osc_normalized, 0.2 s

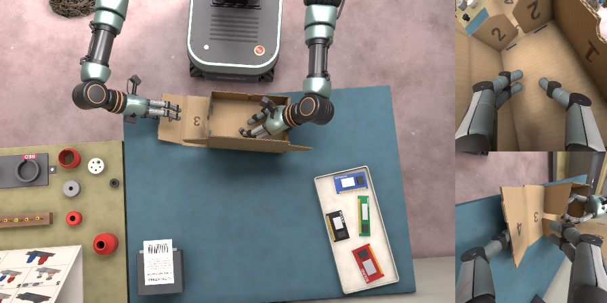R 618 -159 918, 0 74 -67, 0 67 74, 59, tips 0 -39 146, 12 37 146, -12 37 147. L 630 72 887, 8 -68 -72, -85 33 -41, 26, tips 0 21 144, 12 -21 147, -12 -22 147. Base. Camera 900 31 2161, -15 -1 -99, -7 100 0

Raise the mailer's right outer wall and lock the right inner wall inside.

[-0.001, 0.106, 0.176, 0.086, -0.009, -0.012, 0.02, 0.000, 0.000, 0.000, 0.000, 0.000, 0.000, 0.000, 0.000, 0.000, 0.000, -0.002, 0.000, 0.000, 0.000, 0.000, 0.33, 0.000, 0.000, 0.000, 0.000, 0.000, 0.000, 0.000, 0.000, 0.000, 0.000, 0.000, 0.000]
